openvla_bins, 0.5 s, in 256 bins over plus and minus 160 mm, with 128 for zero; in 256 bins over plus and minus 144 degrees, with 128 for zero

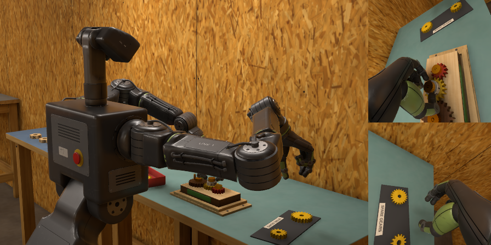R 316 145 1375, 4 98 21, 93 -12 36, 42, tips 16 19 124, 24 75 125, 7 75 125, -10 40 66, -21 39 60. L 95 203 1659, 0 98 19, -91 -8 40, 17, tips 17 -25 107, 17 -69 108, 6 -43 74, -10 -40 66, -22 -39 60. Base. Camera 1453, 0 -98 -20

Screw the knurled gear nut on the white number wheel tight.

128 128 128 128 128 128 111 128 128 128 128 128 128 128 128 128 128 128 128 128 128 128 126 129 128 128 87 121 45 128 128 128 128 128 128 128 128 128 128 128 128 128 128 128 128 128 128
